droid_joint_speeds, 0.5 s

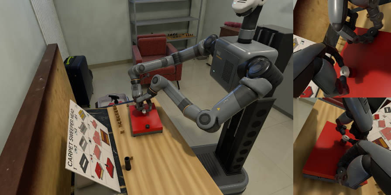R joints 37 47 -36 88 92 -76 -43, 558 -163 78, -20 4 -98, 22 97 0, 17, tips 17 28 123, 25 61 124, 6 62 124, -14 43 56. L joints 43 13 -60 92 8 -90 47, 560 -45 92, 2 31 -95, -96 27 6, 11, tips 17 -26 107, 25 -62 109, 6 -44 68, -13 -42 61. Torso joints 632. Base. Camera 633 766 748, -10 -82 -56, -99 13 -3

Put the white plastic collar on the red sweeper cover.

[0.00, 0.00, 0.00, 0.00, 0.00, 0.00, 0.00, 0.98, 0.000, 0.000, 0.000, 0.000, 0.000, 0.000, 0.000, 0.000, 0.000, 0.000, 0.000, 0.000, -0.02, -0.01, -0.02, -0.05, -0.02, 0.04, 0.03, 0.91, 0.000, 0.000, 0.000, 0.000, 0.000, 0.000, 0.000, 0.000, 0.000, 0.000, 0.000, 0.000, 0.000, 0.000, 0.000, 0.000]
